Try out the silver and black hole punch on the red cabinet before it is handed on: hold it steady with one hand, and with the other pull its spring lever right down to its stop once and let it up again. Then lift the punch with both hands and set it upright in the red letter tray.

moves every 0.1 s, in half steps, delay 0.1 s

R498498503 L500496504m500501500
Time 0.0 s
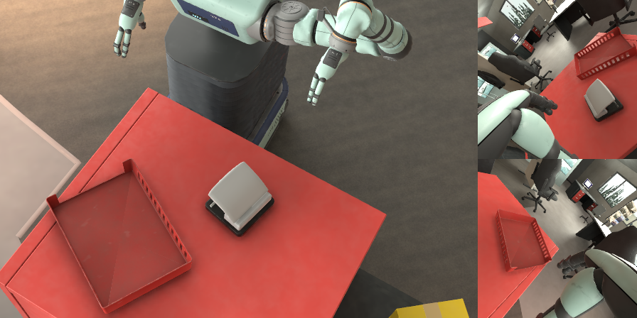C561 R456843525500600500453500412081t513490603i518589604m503590605e409823586 L571843493500600500547500588081t513510603i518411604m503410605e625853537

R502500501t500506501i500494501m500494500 L502504501499498502500t500498500i500501500
R507502497498498499500t500511501i500489501m500488500 L505518496494496506500t500488503i500508502m500504501e512522510
R513508491499496497500t500512501i500488501m500488500 L510542492489490510500t500498501i500502501m500503500e524540525
R519514486499496497500t500512500i500489500m500488500 L514564485485486516500
R527518480499494494500t500511500i500489500m500488500 L517578480483482520500
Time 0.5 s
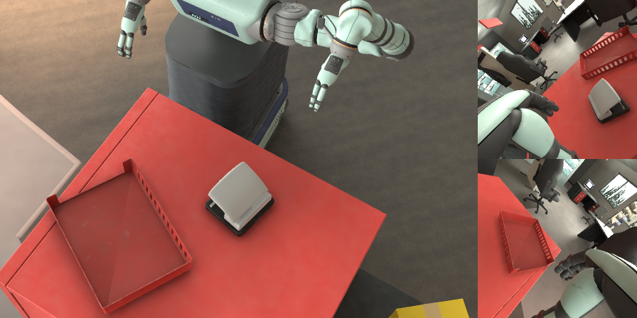C561 R459845522501600500455500411060t513503605i518575606m503576605e410824583 L572853490492599492540510591079t513506605i518414605m503414605e631862544

R535522475497492493500t500512500i500490500m500488500 L518586476481480521500
R538526470495492492500t500512500i500489500m500488500 L516586472482480524500
R538530467497492491500t500511500i500488500m500488500 L512586470484480525500
R539530468498490492500t500510500i500488500m500489500 L508584469484480525500
R539530468497490493500t500509500i500493500m500495500 L505580467485478526500
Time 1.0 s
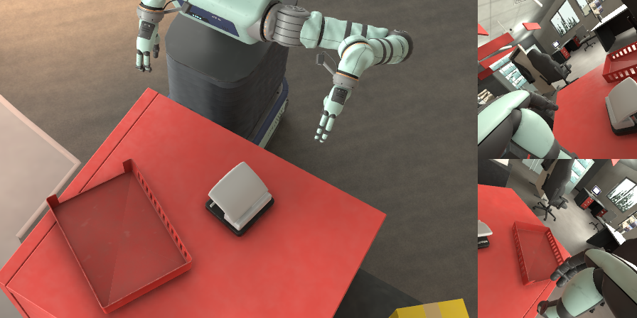C561 R470854513508600498462502407025t513520605i518557606m503557606e413830573 L576878481473593473517532593081t513507604i518414605m503414605e636886558

R541530467495490492500t500504500i500496500m500496500 L502578463487478527500
R541530467497490491500t500500499i500497499m500499499 L499576461490478527500
R539530468498490492500t501508498i500493498m500495499 L493572460493478526500
R539530468497492493500t500502500i500500499m500499500e522538459 L488568459494476527500
R541530467495492492500i500502500 L481562459498476525500
